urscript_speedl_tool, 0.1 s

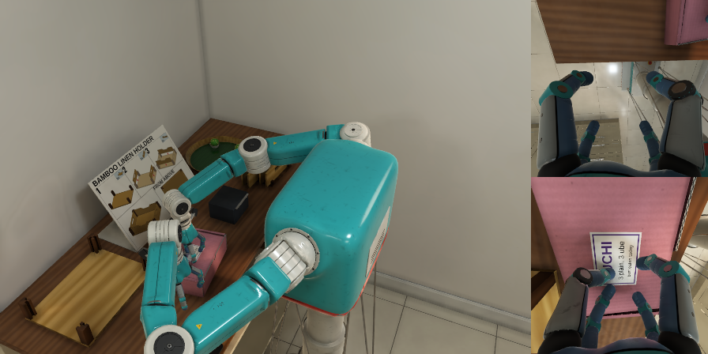R -269 1169 1146, 7 100 -1, 47 -5 -88, 39, tips 0 -17 123, 37 0 123, 0 35 123, -17 0 123. L -239 1001 850, 3 100 7, -34 -6 94, 90, tips 0 52 123, 51 0 123, 0 -52 123, -51 0 123. Base. Camera 1261, -1 60 80, 100 2 0

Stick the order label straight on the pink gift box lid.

speedl(in_tool([-0.007, -0.046, 0.036, 0.00, 0.00, 0.00]), a=5) # right
rq_move(199) # right
set_thumb([0.000, 0.000, 0.000]) # right
set_index([-0.035, 0.000, 0.001]) # right
set_middle([0.000, -0.032, 0.001]) # right
set_ring([0.000, 0.000, 0.000]) # right
speedl(in_tool([0.000, 0.000, 0.000, 0.00, 0.00, 0.00]), a=5) # left
rq_move(72) # left
set_thumb([0.000, 0.000, 0.000]) # left
set_index([0.000, 0.000, 0.000]) # left
set_middle([0.000, 0.000, 0.000]) # left
set_ring([0.000, 0.000, 0.000]) # left
set_base([0.000, 0.000, 0.00])
